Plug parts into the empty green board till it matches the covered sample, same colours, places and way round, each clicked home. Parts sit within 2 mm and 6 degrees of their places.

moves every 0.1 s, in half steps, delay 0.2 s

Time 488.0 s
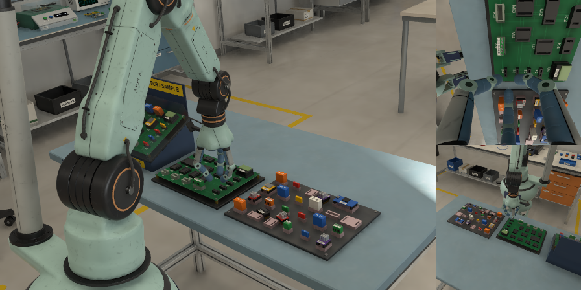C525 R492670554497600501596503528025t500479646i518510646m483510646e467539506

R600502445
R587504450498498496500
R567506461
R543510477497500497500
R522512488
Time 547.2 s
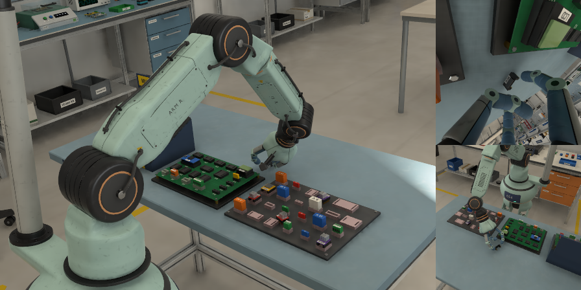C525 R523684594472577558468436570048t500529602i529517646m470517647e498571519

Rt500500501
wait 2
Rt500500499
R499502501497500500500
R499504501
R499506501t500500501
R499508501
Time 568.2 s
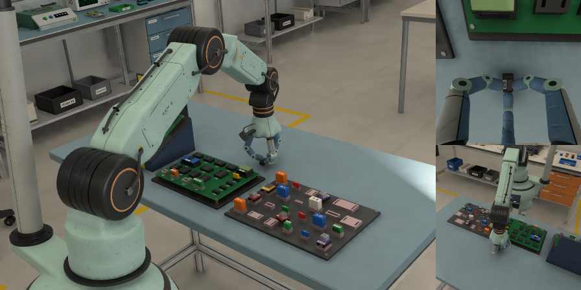C525 R521685602499600500471500596016t500483632i514508632m486508632e483578536

R456460486500546500500
R440472482500564500500
R430486481499576501500
R424496479500582503500
R423500477500584503500
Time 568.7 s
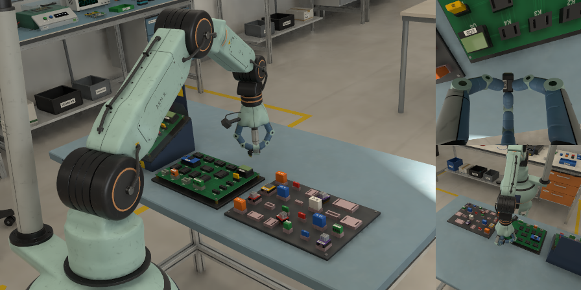C525 R510675598500600500512500599016t500483632i514508632m486508632e476565532

R424500476499582501500
R426500477499584501500
R427502479500580503500
R436504481500570503500
R450508486499554501500
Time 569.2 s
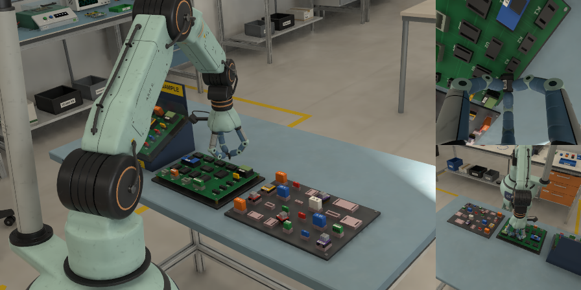C525 R489675592500600500579500561016t500483632i514508632m486508632e467556529

R467512491499538501500
R483512495499520501500
R494506497
hold
R500500500500500500500
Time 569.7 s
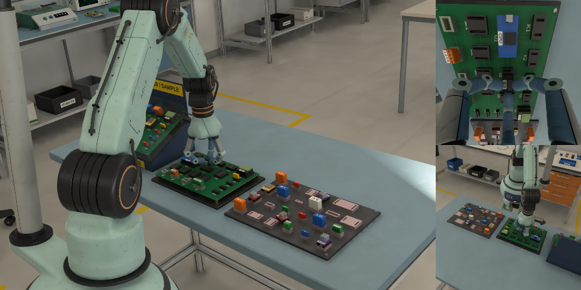C525 R480677589499600500596501528016t500483632i514508632m486508632e464555529

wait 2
R500502500500500497500t500502499i497497497
R500504500498502496500
R499508501m503498498
R499510501
R500512500
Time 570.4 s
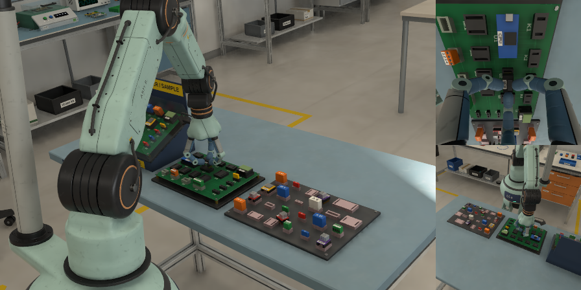C525 R479678589501600499596499527016t500483632i514508632m486508632e463555529

R500518500
R500526500
R500532500
R500528503
R499520501499500499500
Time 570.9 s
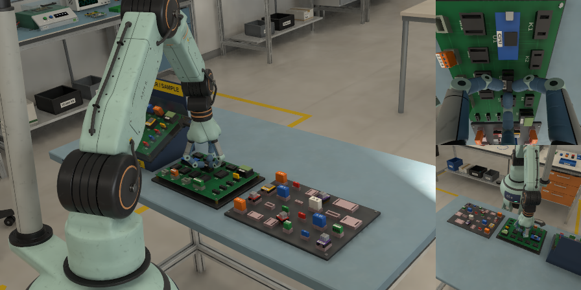C525 R479680589501600499596499527017t500482631i513507629m486507631e464557530

R500506500
R500496500
R501494501
hold
hold
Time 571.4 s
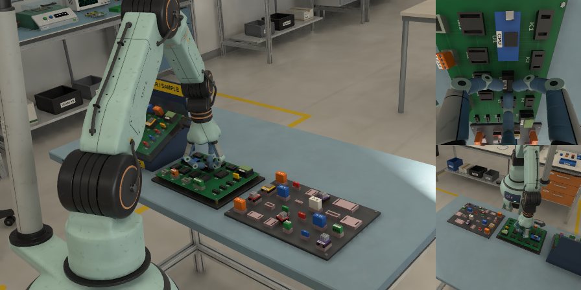C525 R479680589501600499596499527016t500483631i514508632m486508632e463556530

Ri497498498m503499498
Rt500501499i499500499m501500499
Rt500499500i501501500m499501500
Rt500497500i503502500m497502500
R499496501t500495500i504503500m496502500
hold
Ri503501500m497502500
Ri502501500
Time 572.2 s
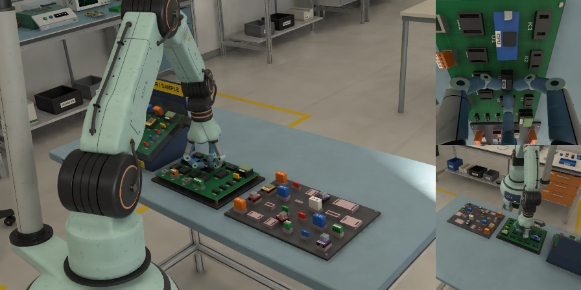C525 R480680590502600499596499527023t500479632i516510632m484509632e463556530

R501500499m498501501
R503494497t500500501
R508486494
R526476483m500501500
R546470471500502500500
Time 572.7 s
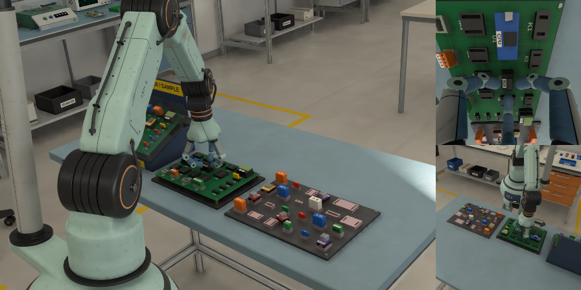C525 R480679589502600499596499527028t500477632i519511632m481511633e463555529

R571476454500506500500
R587488442500506500500
R600498434499506501500
R604500433499506501500
R604500433500506500500
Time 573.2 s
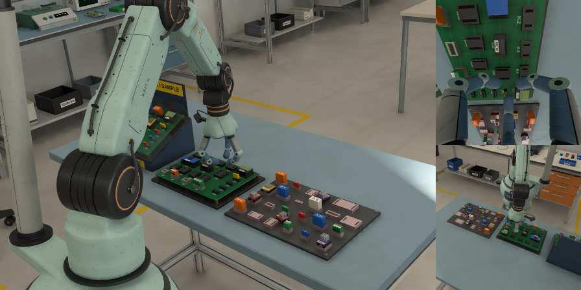C525 R497673578501600500597499524028t500477633i519511632m481511633e472550520

R604500433499506499500
R604500433499508499500
R604500433500508500500
R604500433500506500500
R601500433499506499500
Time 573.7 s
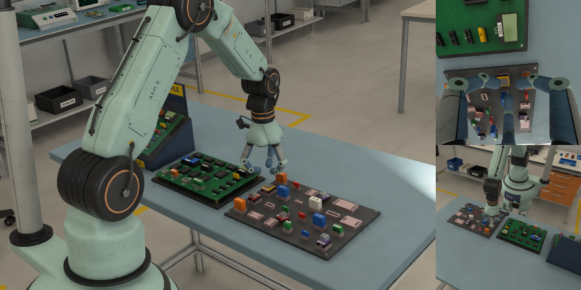C525 R525673559500600500598500517028t500477633i519511632m481511633e484551512

R591504440499506499500
R577506449499506499500
R555510464
R532514480
R514510491
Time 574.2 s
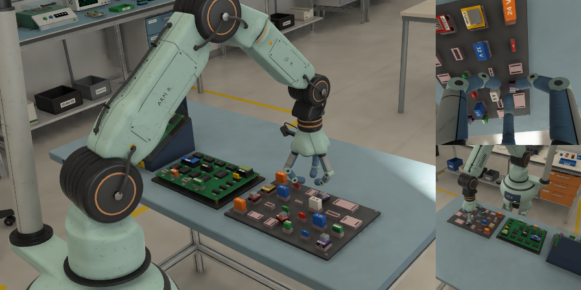C525 R549674543499600499599501512028t500477633i519511632m481511633e496556506

hold
hold
hold
R500500500
hold
hold
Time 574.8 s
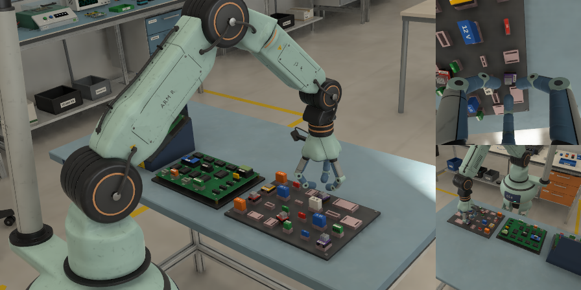C525 R552676542500600499599500512028t500477633i519511632m481511633e497557506

R500512500
R500522500
R500528500500502503500
R500526500
R500520500500500500500
R500512500
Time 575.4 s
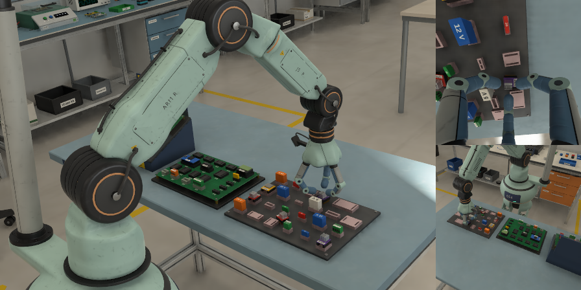C525 R552681542499600499599501511028t500477633i519511632m481511633e499560507

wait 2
R500500500
hold
Rt500505500i496498501m504497500
hold
Rt500505500i496498500m504497500
Rt500504500i495497500m504497500
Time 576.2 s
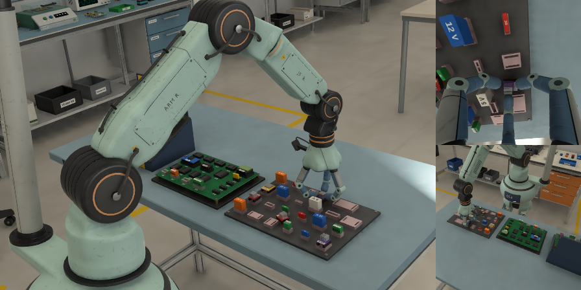C525 R552683542499600499599501511024t500480633i517510633m483510633e499561507

Rt500504500m504498500
Rt500504500i496497500m505498500
Rt500501499i497498498m503499498
Rt500504496i492495494m507496494
Rt500508493i488493489m512493490
